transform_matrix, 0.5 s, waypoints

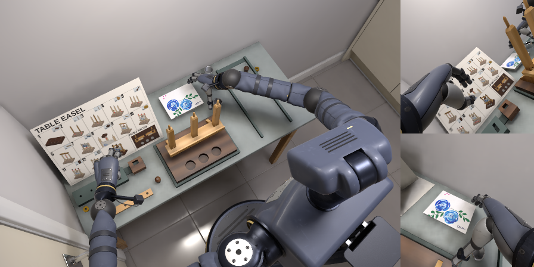R 631 -154 96, -1 34 -94, 99 -15 -7, 96, tips 14 -29 113, 21 123 113, 4 123 114, -12 122 111, -29 120 90. L 567 282 243, 40 -30 -87, -69 53 -50, 26, tips 15 -26 124, 24 -68 125, 7 -67 126, -10 -40 66, -21 -39 60. Base. Camera 105 339 1405, 28 -27 -92, -67 -74 1
right matrix: 0.168 0.986 -0.015 0.631 0.926 -0.153 0.344 -0.154 0.337 -0.072 -0.939 0.096; gripper: 0.096; thumb: 0.014 -0.029 0.113; index: 0.021 0.123 0.113; middle: 0.004 0.123 0.114; ring: -0.012 0.122 0.111; little: -0.029 0.120 0.090
left matrix: -0.607 -0.689 0.397 0.567 -0.795 0.525 -0.304 0.282 0.001 -0.500 -0.866 0.243; gripper: 0.026; thumb: 0.015 -0.026 0.124; index: 0.024 -0.068 0.125; middle: 0.007 -0.067 0.126; ring: -0.010 -0.040 0.066; little: -0.021 -0.039 0.060
base: 0.000 0.000 0.000

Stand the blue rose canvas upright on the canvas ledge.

right matrix: 0.211 0.977 0.031 0.688 0.967 -0.214 0.142 -0.126 0.145 0.000 -0.989 0.053; thumb: 0.014 -0.030 0.113; middle: 0.004 0.124 0.114; ring: -0.012 0.123 0.111
left matrix: -0.607 -0.689 0.396 0.567 -0.795 0.525 -0.305 0.283 0.002 -0.500 -0.866 0.243; gripper: 0.027; index: 0.024 -0.068 0.126; middle: 0.007 -0.068 0.126
